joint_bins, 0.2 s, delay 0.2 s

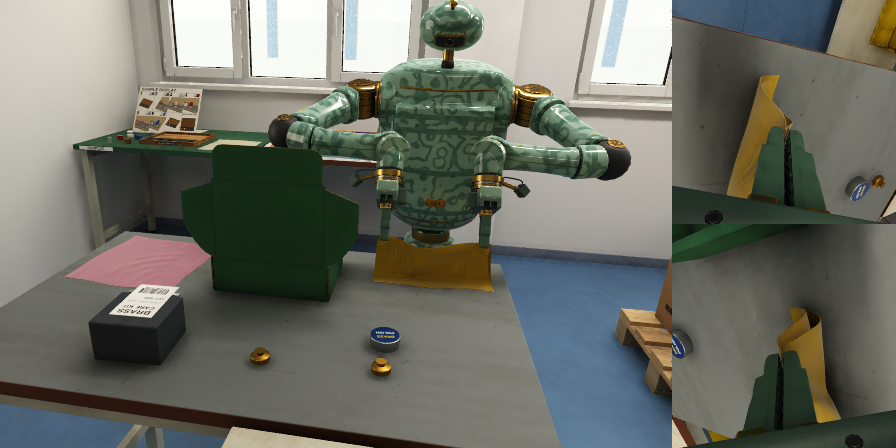R joints 86 37 -88 117 79 -101 23, 520 -126 881, 48 1 -88, -88 -1 -48, 2. L joints 81 32 -83 116 80 -109 27, 516 99 880, 47 -1 -88, 88 1 47, 3. Torso joints 265. Base. Camera 1594 -66 1296, -93 -15 -34, -17 99 2

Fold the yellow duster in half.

117 129 120 137 112 125 140 0 117 129 120 136 113 126 139 12 128 128 128 128
